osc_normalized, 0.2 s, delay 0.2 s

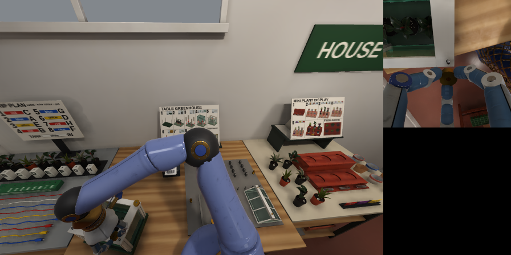R 199 407 225, 0 0 -100, -73 -68 0, 20, tips 0 -17 145, 17 10 146, -15 8 146. Base. Camera 28 143 805, 81 -8 -58, -9 -100 0

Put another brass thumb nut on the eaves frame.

[0.000, -0.002, -0.017, 0.000, 0.000, 0.000, 0.93, 0.000, 0.000, 0.000, 0.000, 0.000, 0.000, 0.000, 0.000, 0.000, 0.000, 0.000, 0.000]
